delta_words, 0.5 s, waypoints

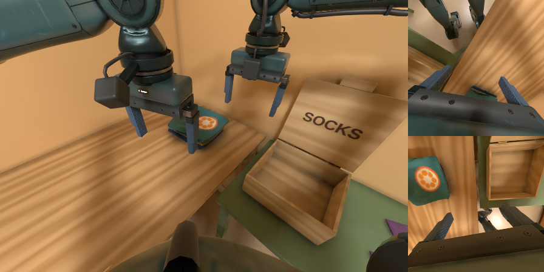R 117 197 349, 0 100 0, 83 0 -56, 110. L -76 201 224, 0 100 0, -92 0 40, 110. Base. Head -6 41. Camera 461, 0 66 75, 100 0 0

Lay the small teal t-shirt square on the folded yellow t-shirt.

done
